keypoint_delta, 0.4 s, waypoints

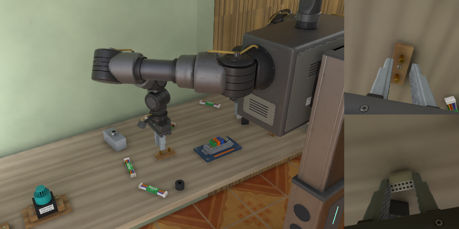R 306 824 1409, 0 100 0, 86 0 51, 33. L -69 794 1110, 0 100 -1, -50 1 87, 26. Base. Camera 858, -1 51 86, 100 3 0

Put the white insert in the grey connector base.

R497483493529500517472500485 L500500500
